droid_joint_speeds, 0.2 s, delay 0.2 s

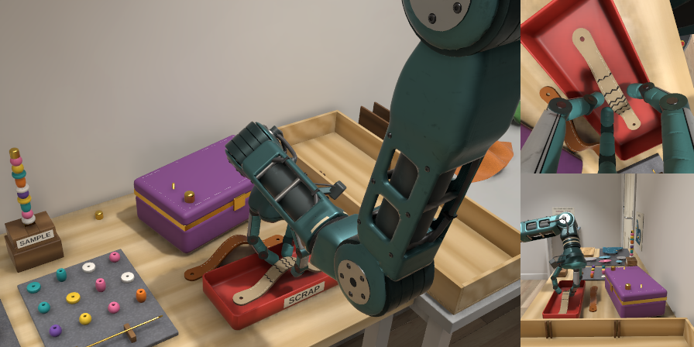R joints 17 2 99 -37 -86 -123, 366 -161 49, -11 0 -99, -19 98 2, 28, tips 0 -14 152, 33 19 154, -13 7 152. Torso joints 770. Base. Camera -95 508 754, 51 -66 -56, -78 -63 3

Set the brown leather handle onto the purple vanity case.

[0.00, 0.03, -0.02, 0.00, -0.01, -0.01, 0.80, 0.000, 0.000, 0.000, 0.000, 0.000, 0.000, 0.000, 0.000, 0.000, 0.000, 0.000, 0.000, 0.00]
